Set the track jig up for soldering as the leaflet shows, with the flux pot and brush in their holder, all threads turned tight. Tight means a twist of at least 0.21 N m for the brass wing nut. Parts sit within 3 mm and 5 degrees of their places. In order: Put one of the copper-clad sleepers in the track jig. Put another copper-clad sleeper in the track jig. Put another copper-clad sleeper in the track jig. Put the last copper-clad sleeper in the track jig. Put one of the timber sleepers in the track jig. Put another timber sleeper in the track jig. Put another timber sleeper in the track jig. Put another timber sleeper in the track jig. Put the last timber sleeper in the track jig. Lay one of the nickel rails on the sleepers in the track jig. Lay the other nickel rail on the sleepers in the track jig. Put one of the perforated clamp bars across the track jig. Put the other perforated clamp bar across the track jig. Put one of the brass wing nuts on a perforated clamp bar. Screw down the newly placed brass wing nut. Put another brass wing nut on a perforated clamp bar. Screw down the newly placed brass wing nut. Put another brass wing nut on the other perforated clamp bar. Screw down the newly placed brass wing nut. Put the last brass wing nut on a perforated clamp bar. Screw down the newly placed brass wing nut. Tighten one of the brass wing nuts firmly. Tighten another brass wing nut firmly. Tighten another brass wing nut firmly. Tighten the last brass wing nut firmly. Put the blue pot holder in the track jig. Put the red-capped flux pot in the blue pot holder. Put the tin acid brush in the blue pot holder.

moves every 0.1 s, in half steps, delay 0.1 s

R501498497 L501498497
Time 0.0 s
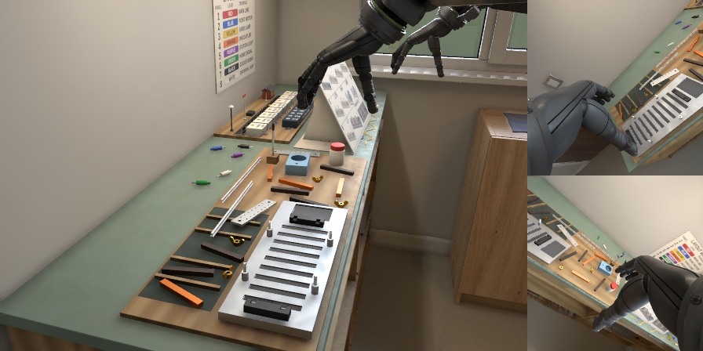C524 R588550508500600500407500538080t513490603i518589604m503590605r489590602l476588586e684520506 L528544415500600500593500462081t513510603i518411604m503410605r489410602l476412586e568498332

R504500498
R509504504
R518514513498496501500e515520503
R528528524496494500500e524536508
R535546527493488499500e531552511
R535562524493482499500e528570515
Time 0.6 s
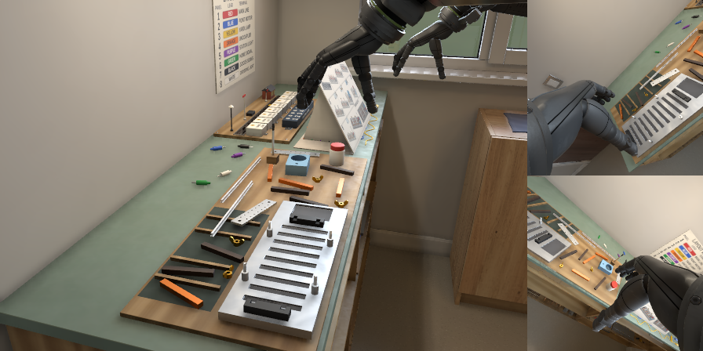C524 R590553510500600499407500536080t513490603i518589604m503590605r489590602l476588586e686523507 L528544415500600500593500462081t513510603i518411604m503410605r489410602l476412586e568499332

R527578513491472500500e521588518
R512590493489462501500e507600521
R492594468489452501500e486604525
R470594443494442501500e462600527
R453586421497432504500e440594527
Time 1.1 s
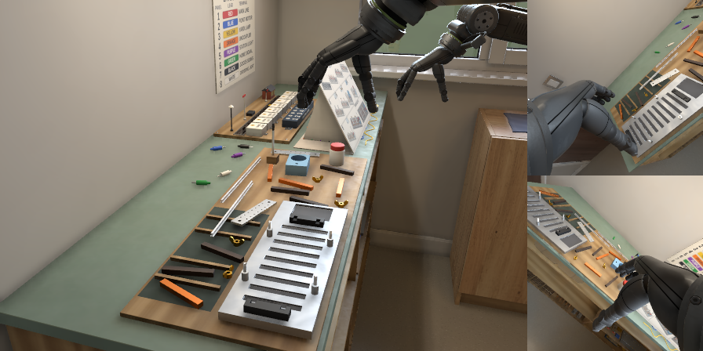C524 R594569512500600491401501516080t513490603i518589604m503590605r489590602l476588586e690541511 L528544415500600500593500462081t513510603i518411604m503410605r489410602l476412586e568498332

R443574406503428505500e423590525
R442558399507428505500e418568521
R445542400510434506500e418540516 L503500496
R454528409512442505500e422518512
R465518426512452505500e438506508
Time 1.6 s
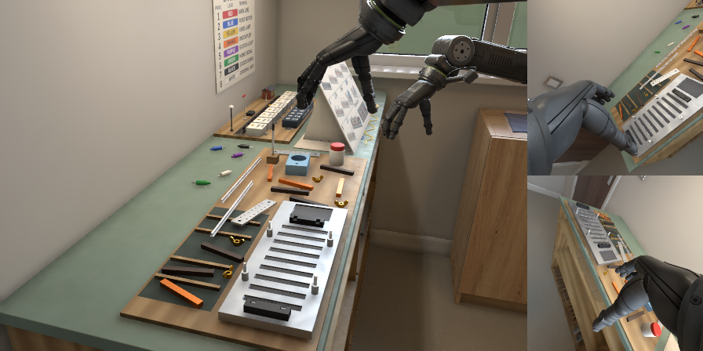C524 R583584495502600494405499468080t513490603i518589604m503590605r489590602l476588586e676557515 L528544415500600500593500462081t513510603i518411604m503410605r489410602l476412586e568498332

R476512447509466504500e453498505
R489506470505480502500
hold
hold
R501498497
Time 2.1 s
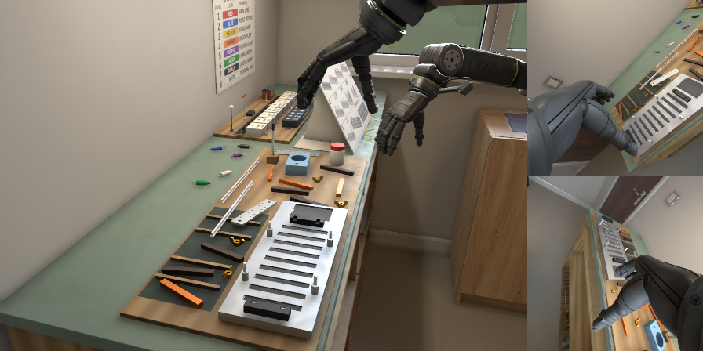C524 R578587485500600500416500446080t513490603i518589604m503590605r489590602l476588586e667557516 L528544415500600500593500462081t513510603i518411604m503410605r489410602l476412586e568499332

hold
hold
hold
hold
R502498495
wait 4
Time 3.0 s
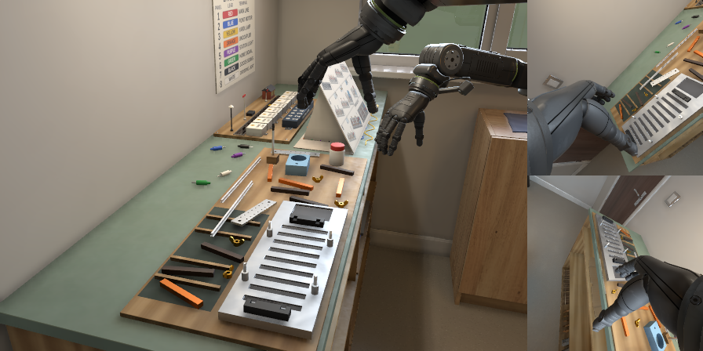C524 R578587484500600500416500446080t513490603i518589604m503590605r489590602l476588586e667557516 L528544415500600500593500462081t513510603i518411604m503410605r489410602l476412586e568499332

L501508481500508500500
L501518463500516500500
L500534439500526500500
L498544420500534500500
L498554406502542499500e492560391
L497558400500546500500
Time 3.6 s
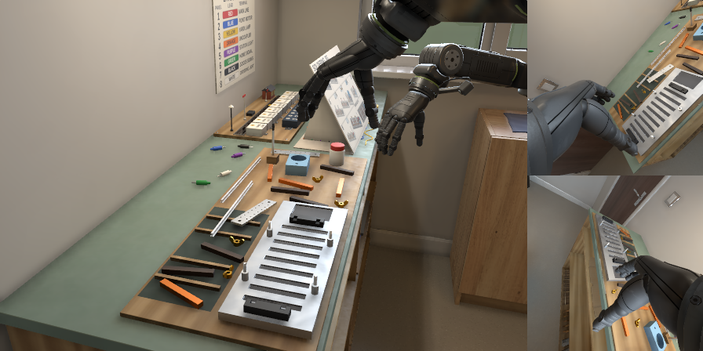C524 R578587485500600500416500446080t513490603i518589604m503590605r489590602l476588586e667557516 L528548408500600500587500451081t513510603i518411604m503410605r489410602l476412586e567503322

L498562397500548500500
L499562396500550500500
R502498499 L499562394500550500500
L499562394499548498500
L499562394499548498500
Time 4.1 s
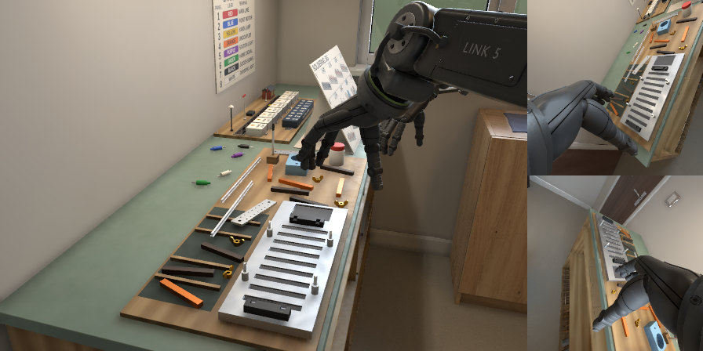C524 R578587484500600500416500446080t513490603i518589604m503590605r489590602l476588586e667557516 L527561387499600500565501424081t513510603i518411604m503410605r489410602l476412586e568520298

L498562397500548500500
L498568397500550500500
L497572400498548501500
L499574417498540501500
L500570436498530501500
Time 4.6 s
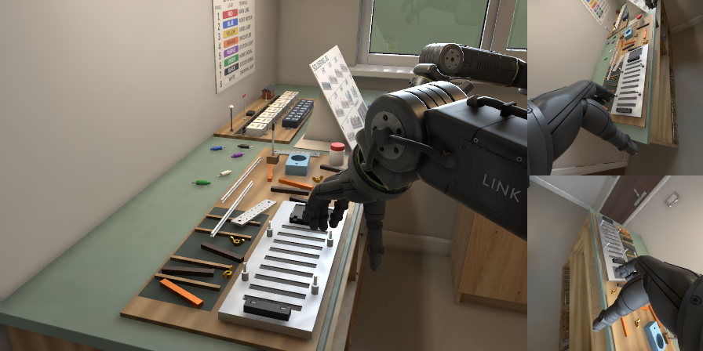C524 R578586484500600500416500446080t513490603i518589604m503590605r489590602l476588586e667557516 L526573367500600501539501408081t513510603i518411604m503410605r489410602l476412586e576539283

L502558461500518500500
L501542481
L501522493500504500500
hold
L502502499
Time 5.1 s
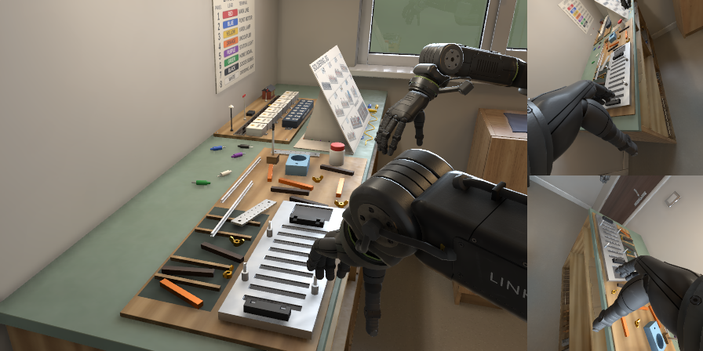C524 R578586484500600500416500446080t513490603i518589604m503590605r489590602l476588586e667557516 L526586357500600501522501403081t513510603i518411604m503410605r489410602l476412586e579545279

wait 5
L504496500
hold
hold
hold
hold
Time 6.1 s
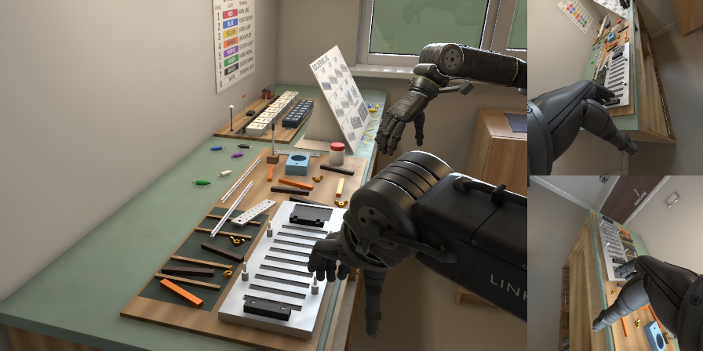C524 R578586484500600500416500446080t513490603i518589604m503590605r489590602l476588586e667557516 L526586357500600501522501402081t513510603i518411604m503410605r489410602l476412586e579545279

hold
Li501500500r500507501l500501501
Lm501500500r500532497l501517506
Li502500500m502500500r501553476l505544499
Lr502546460l506552476
Lr501522459l504534460
Ll501511469
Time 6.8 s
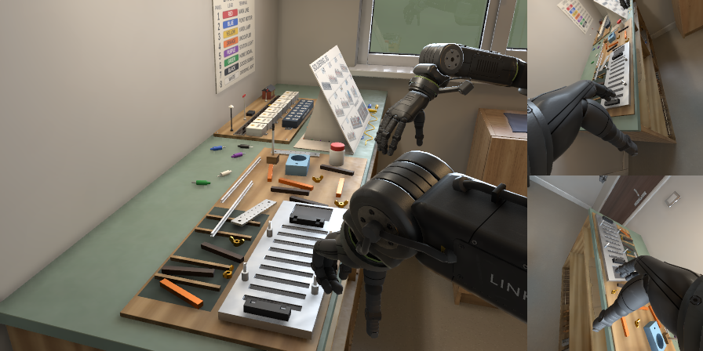C524 R578586484500600500416500446080t513490603i518589604m503590605r489590602l476588586e667557516 L526586357500600501522501402081t513510603i520411604m505410605r491466572l482464575e579545279

Lr500500493l500499486
Lr500500498l500500496
Lr500500498l501500497
Ri501500500r500493501l500499501 Lr501500499
Rm501500500r500468497l501483506 Lr500500499
Ri502500500m502500500r501447475l505456499
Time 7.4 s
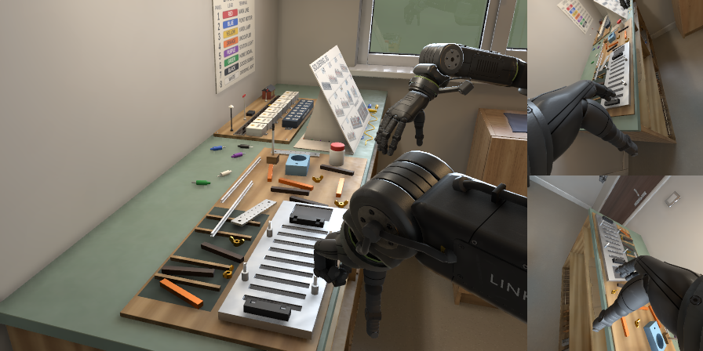C524 R578586484500600500416500446080t513490603i518589604m503590605r489588602l476588586e667557516 L526587357500600501522501402081t513511603i520411604m505410605r491467556l482467551e579545279

Rr502455458l506448476
Rr501478462l504466460
hold
Rl500501485
Rr501500498l500500496
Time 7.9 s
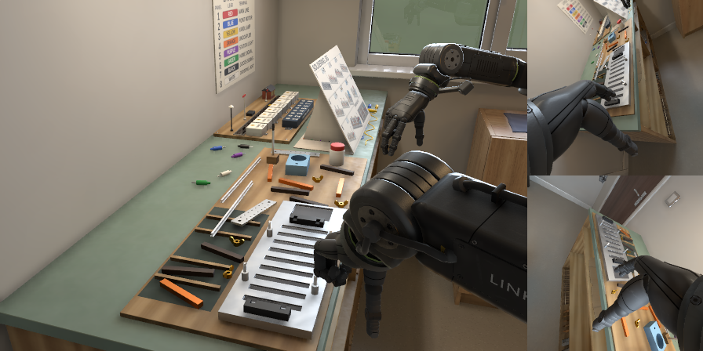C524 R578586484500600500416500446080t513489603i520589604m505590605r491533560l482532555e667557516 L526586357500600501522501402081t513511603i520411604m505410605r491467556l482467550e579545279

Rr501500498l500500498 B503500501
Rr500501496 B511498502
R500500500 B522496505
B533494507
B542493509
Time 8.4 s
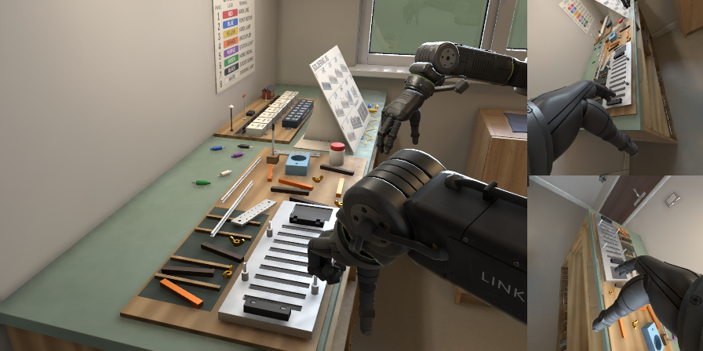C524 R574586486500600500416500445080t513489603i520589604m505590605r492534556l482533550e662557519 L523586358499600501523501403081t513511603i520411604m505410605r491467556l482467550e576545281

B549492511
B552491512
B553491512
B551492512
B547493511
